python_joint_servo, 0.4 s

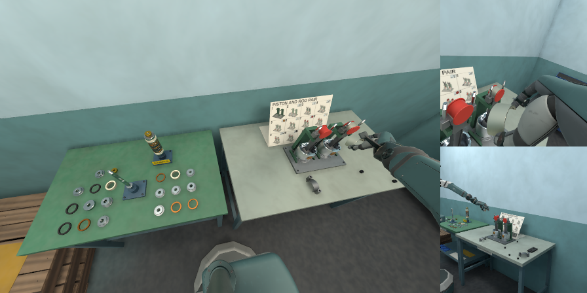R joints -41 26 95 2 32, 559 477 372, 8 49 -87, 94 26 23, 33, tips 16 14 125, 15 80 125, 6 45 63. Torso joints 701. Base. Head 79 55. Camera -46 244 841, 11 56 -82, 98 -19 0
arm.servo_j([-0.719, 0.458, 1.656, 0.042, 0.554])
arm.gripper.move(0.033)
arm.move_thumb(0.016, 0.014, 0.125)
arm.move_index(0.015, 0.080, 0.125)
arm.move_middle(0.006, 0.045, 0.063)
torso.move(0.701)
base.move(0.000, 0.000, 0.000)
head.move(1.381, 0.961)

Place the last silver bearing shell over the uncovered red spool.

arm.gripper.move(0.018)
arm.move_thumb(0.017, 0.026, 0.123)
arm.move_index(0.016, 0.069, 0.124)
base.move(-0.032, 0.000, 0.000)
